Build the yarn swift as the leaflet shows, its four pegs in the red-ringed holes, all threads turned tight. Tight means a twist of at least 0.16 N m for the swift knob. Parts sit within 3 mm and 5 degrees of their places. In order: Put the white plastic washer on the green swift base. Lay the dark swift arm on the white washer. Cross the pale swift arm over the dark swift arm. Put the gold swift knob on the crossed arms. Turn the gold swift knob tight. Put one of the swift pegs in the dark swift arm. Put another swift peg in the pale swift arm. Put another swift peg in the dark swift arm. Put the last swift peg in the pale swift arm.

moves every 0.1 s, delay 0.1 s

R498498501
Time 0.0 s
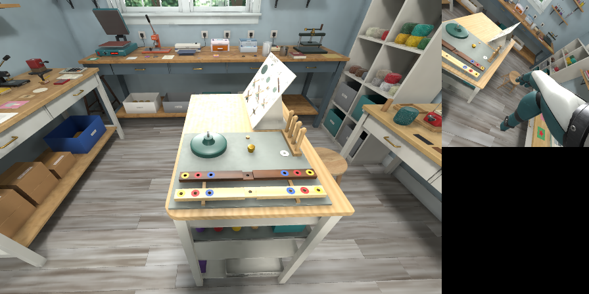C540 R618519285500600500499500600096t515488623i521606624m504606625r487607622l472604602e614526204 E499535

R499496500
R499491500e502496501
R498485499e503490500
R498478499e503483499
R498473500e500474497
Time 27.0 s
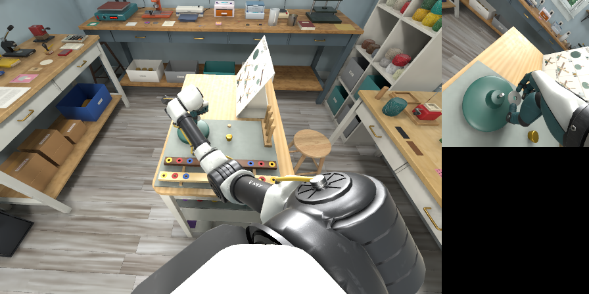C552 R470644401500600500505500600018t517523607i517568608m507544568r490542560l479541554e502616307 E463552

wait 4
R501498498
hold
R501498498
hold
hold
R495498499
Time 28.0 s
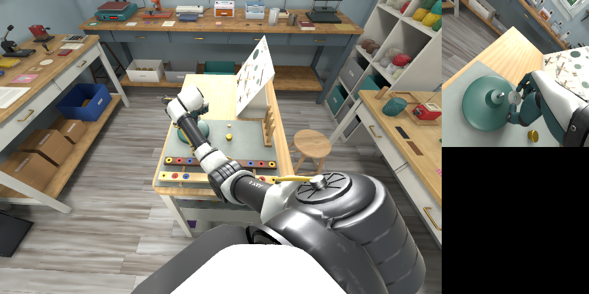C552 R470644401500600500505500600018t517523607i517568608m507544568r490542560l479541554e503616306 E463552

R489499499
R484500499
R484502499
R488506499
R494511499
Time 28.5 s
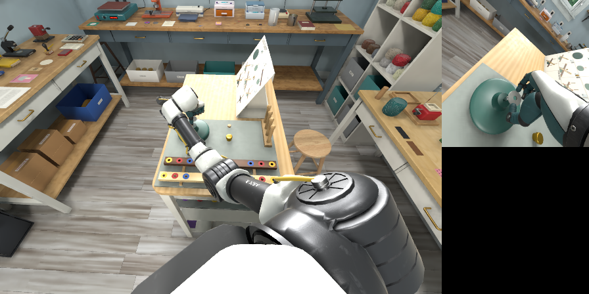C552 R464646402500600500505500600018t517523607i517568608m507544568r490542560l479541554e499614307 E463552

R498515498
R500515498
R500514499
R500512499t499502499i501496499r500500501
R500507499
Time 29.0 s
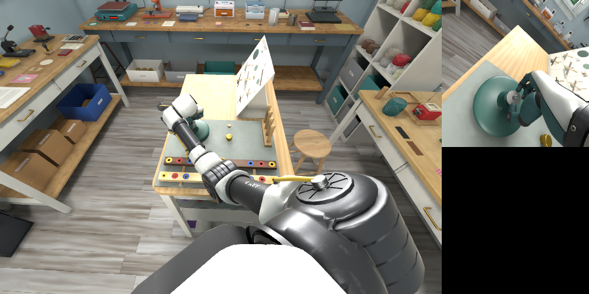C552 R464653402500600500505500600017t517524607i517568608m507544568r490542560l479540554e499615306 E463552

R500502498
hold
hold
hold
hold
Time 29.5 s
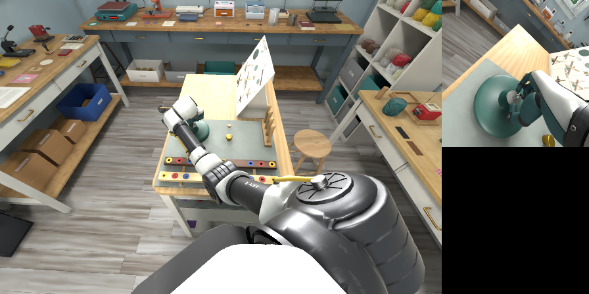C552 R464654402500600500505500600017t517524607i518568608m507544568r490542561l479540554e499615305 E463552

hold
Rt500501499i500498499
Rt501500500i500499500
Rt500498500i500502500
Rt499495501i500505500
Rt498493500i499509500m500500502r500500501l500500501
Rt499495500m500500504r500499503l500499502
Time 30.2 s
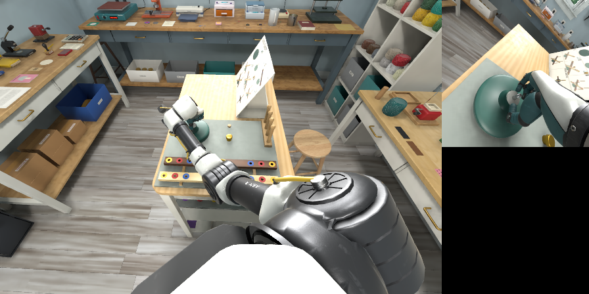C552 R464654402500600500505500600021t516521607i517571608m507544568r490542561l479540554e499615305 E463552

Rm500500505r500498503l500498503
Rm500500504r500498503
R500494499m500500503r500500502l500500502
R500486499r500500502l500500502
R500478499
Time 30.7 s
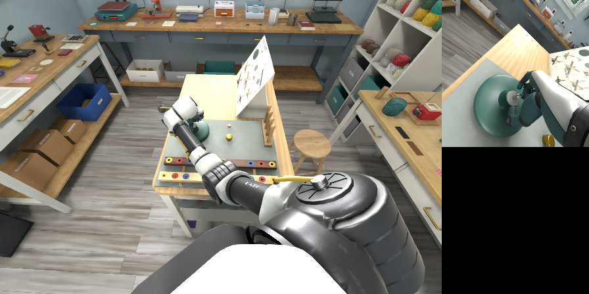C552 R464653402500600500505500600028t516517607i517577608m507543574r490540565l478539558e499615306 E463552

R499475499
R499479499
R500487498
R500495498
hold
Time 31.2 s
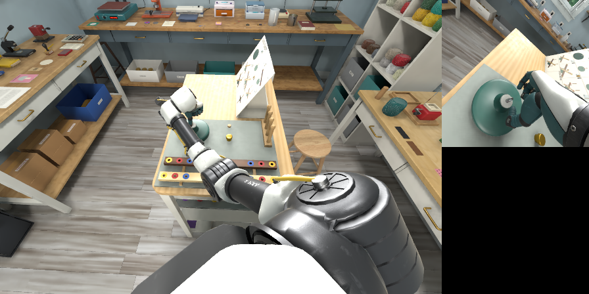C552 R464645402500600500505500600028t516517607i516577608m507543574r490540566l478539559e498614307 E463552

hold
Rt500500501i500501502m500500501
Rt502496508i500507510m499501512
Rt502486515i502518516m498513534
Rt499477515i504523514m499544548
Rt498476508i507520506m500558538
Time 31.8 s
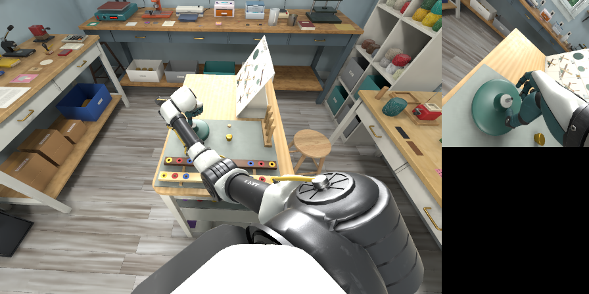C552 R464645402500600500505500600055t518504621i518595624m505555608r490540566l478539559e498614307 E463552

Rt499485502m502550517
Rt499493500i504504499m502527502
Rt499497500
hold
Rm500501500
